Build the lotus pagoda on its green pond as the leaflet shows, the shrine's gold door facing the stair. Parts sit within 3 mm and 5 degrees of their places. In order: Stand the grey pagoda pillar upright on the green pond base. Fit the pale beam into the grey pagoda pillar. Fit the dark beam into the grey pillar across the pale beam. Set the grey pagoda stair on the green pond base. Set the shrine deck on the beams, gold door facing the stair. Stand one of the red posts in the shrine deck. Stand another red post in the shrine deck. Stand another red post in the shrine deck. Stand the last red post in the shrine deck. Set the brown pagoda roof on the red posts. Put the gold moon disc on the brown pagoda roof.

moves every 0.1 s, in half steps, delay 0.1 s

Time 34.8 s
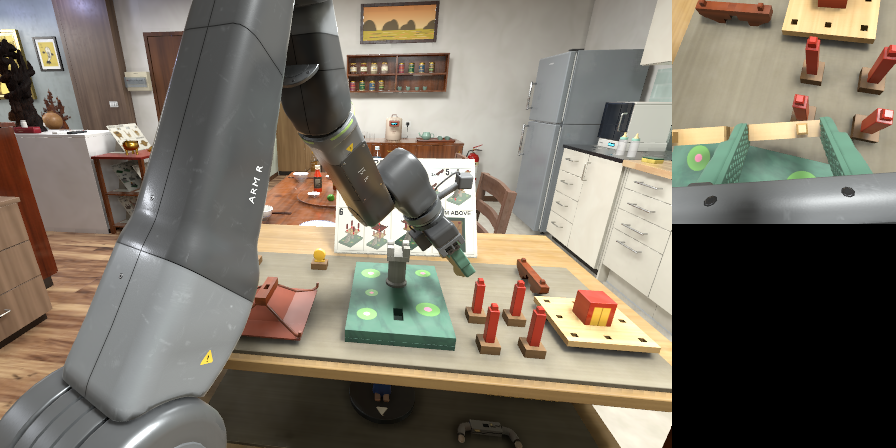C520 R561577401560577520520510402062e486468339

R491468517509466493500
R489470519509466495500
R486472518506466495500
R485472520506466495500
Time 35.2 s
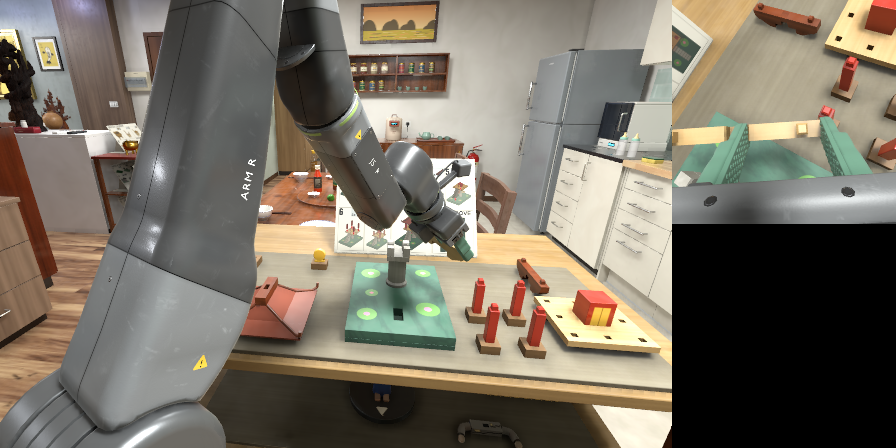C520 R559571405557573537542513410062e486465331

R485474520506464498500
R484476518502464499500
R483476521500466497500
R482476522500466497500
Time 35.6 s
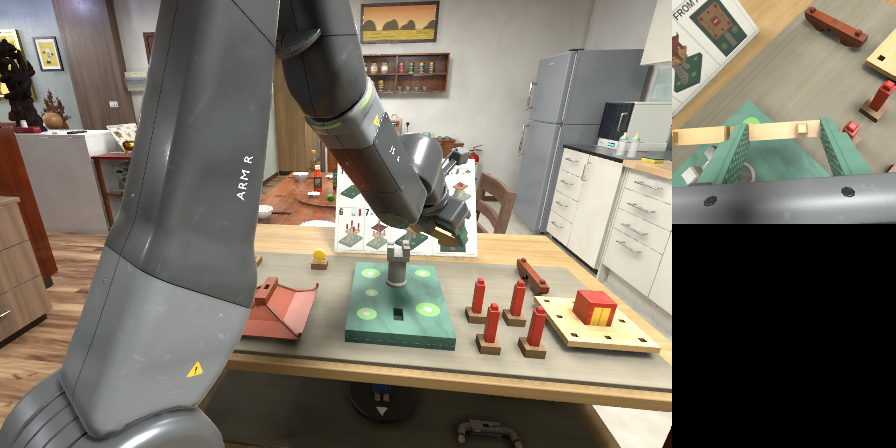C520 R555565410545570555567514427062e487463326

R483478521499466498500
R483480521496466498500
R482482519493466498500
R480484520490468497500
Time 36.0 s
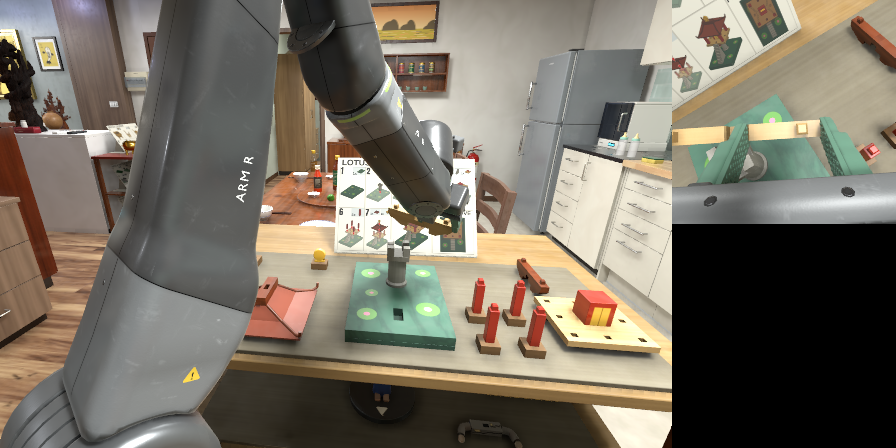C520 R552561414533571563582512444062e488463323

R480488520489468496500
R479492522488468497500
R479498522485470497500
R481508518485472497500
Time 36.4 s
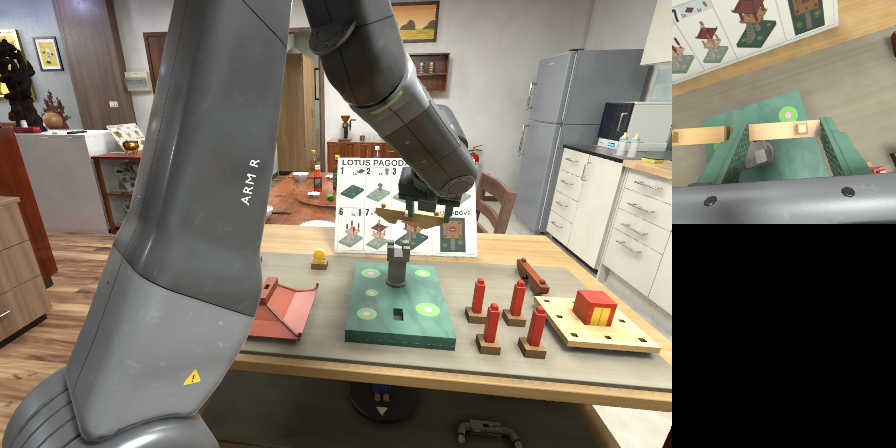C520 R548559419519575563594505466062e491463323

R483518514483476498500
R488522507484482500500
R492522503487486500500
R494522499490490500500
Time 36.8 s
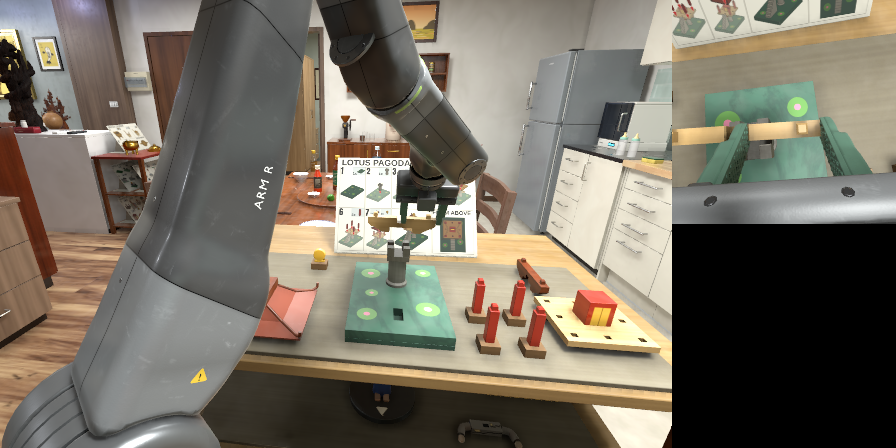C520 R545563423509583555599500484062e494466327

R496520498493494501500
R498516497
R498512497
R498506497
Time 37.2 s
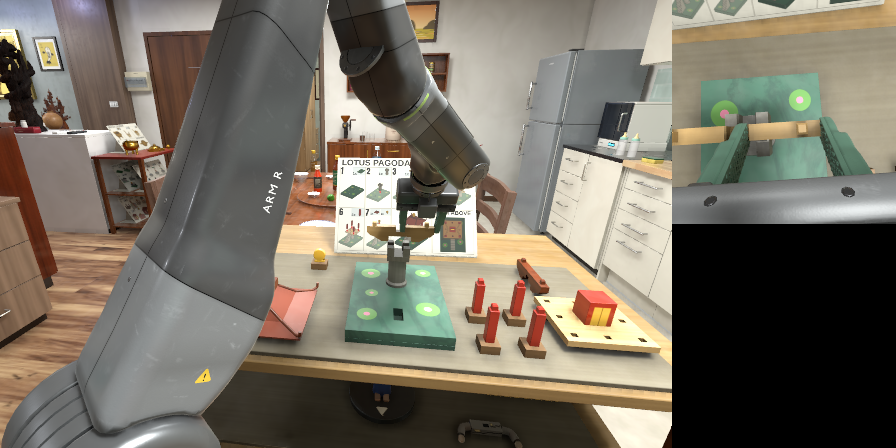C520 R544568423506586551599500488062e496468329

hold
hold
R497498500
R497502500500500503500
R496506498
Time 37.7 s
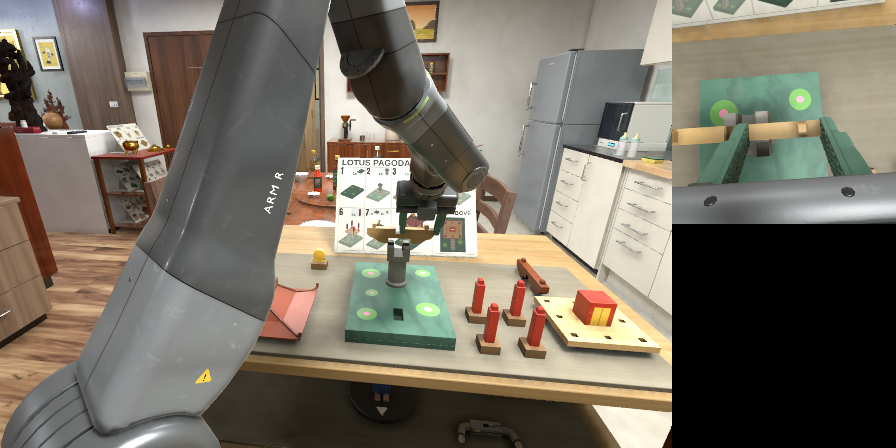C520 R544569423506586551599500488062e497468330

R496508498
R496510498
R497510500
R499510498
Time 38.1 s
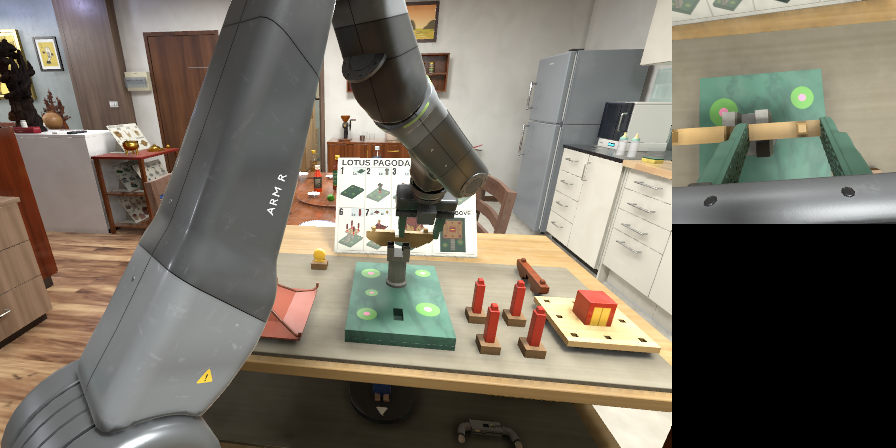C520 R544571423505586551599501488062e498469331

R498508497
R498508497
R497508500
R497508500
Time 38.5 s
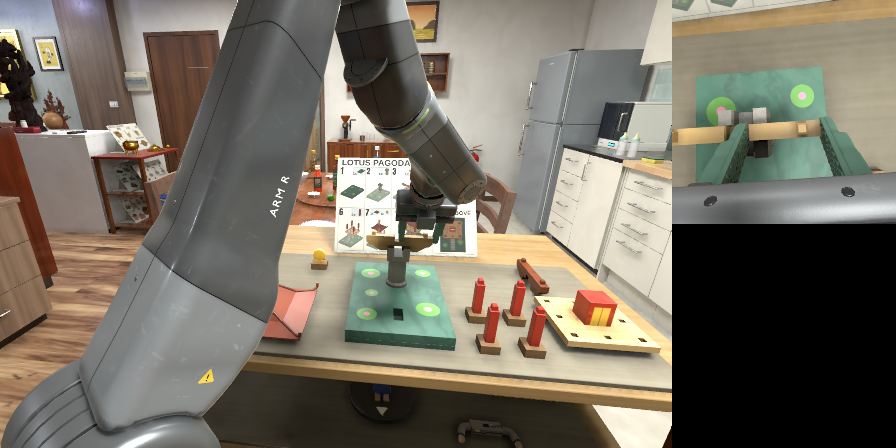C520 R544574423505586551599501488062e498470332

R499508498
R498508497
R496510498
R497510500
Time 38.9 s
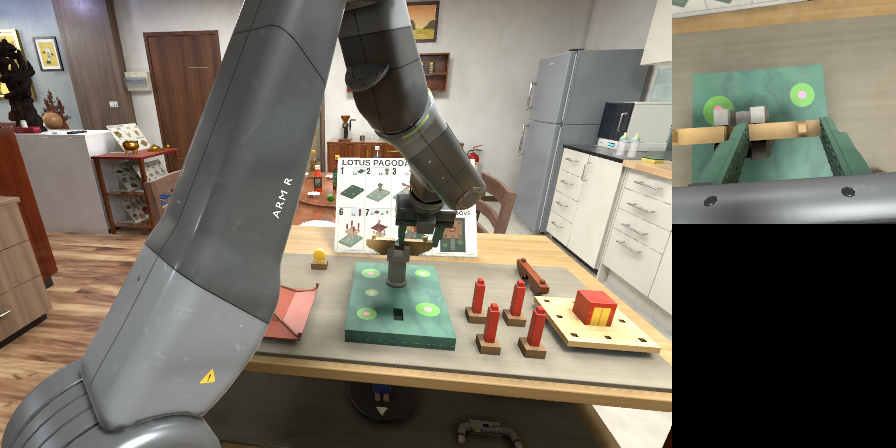C520 R544576423505586551599501488062e499470333

R496514498
R496518498
R497500500500500500500
hold
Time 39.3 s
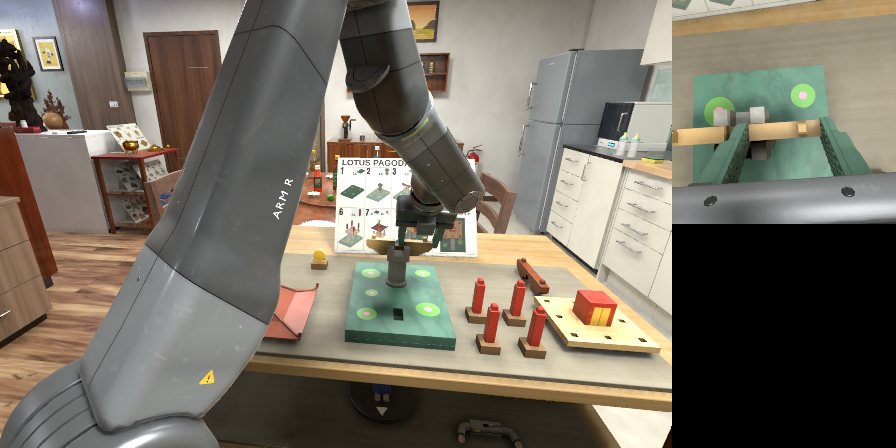C520 R544576423504585552599503488062e500471333

R497498500498500497500
hold
hold
hold
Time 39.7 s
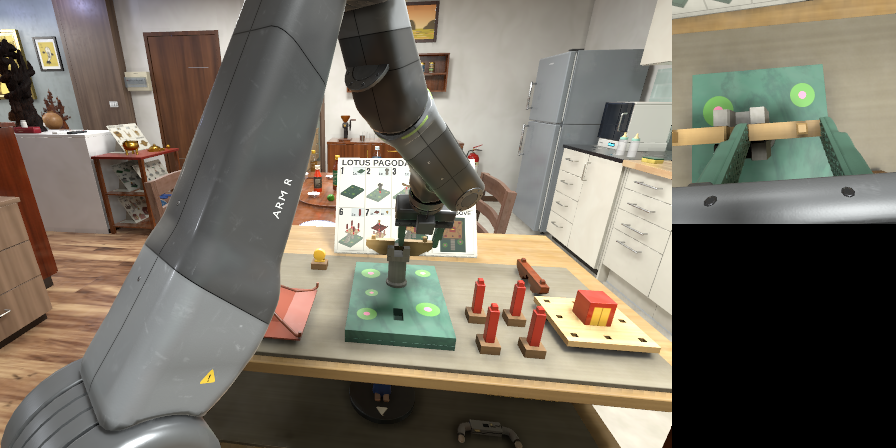C520 R544576423505586551599501488061e499470333

R499500498500500500509
hold
hold
R496502498
R496506498
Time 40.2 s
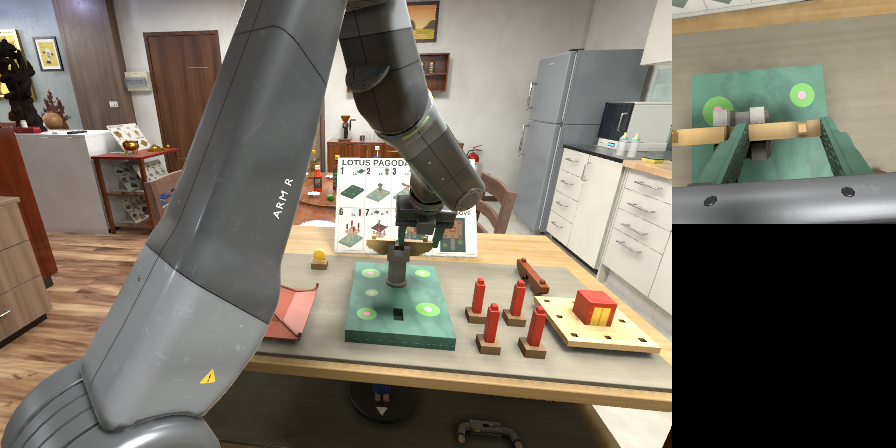C520 R544576423505586551599501488062e499470333

R495510497
R495514497
R497498500500500500500
R497498500497498500500
